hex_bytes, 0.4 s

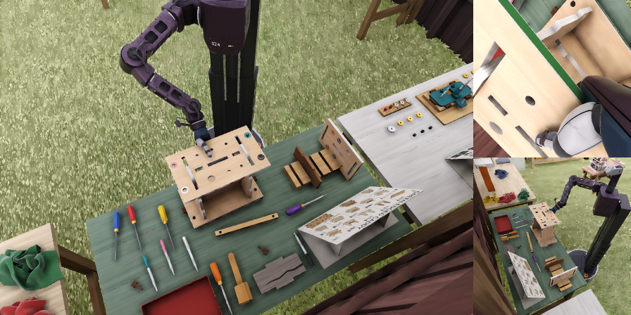R -92 979 560, 51 -6 -86, -8 99 -11, 6, tips 13 26 104, 18 45 106, 4 45 104, -11 42 101, -24 41 91. Base. Camera 1300, 1 87 50, 100 -1 0

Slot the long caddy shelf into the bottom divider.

7B6A9B7DB800800800FFF8008008008008008008017F37FC80881080C800800800800800800
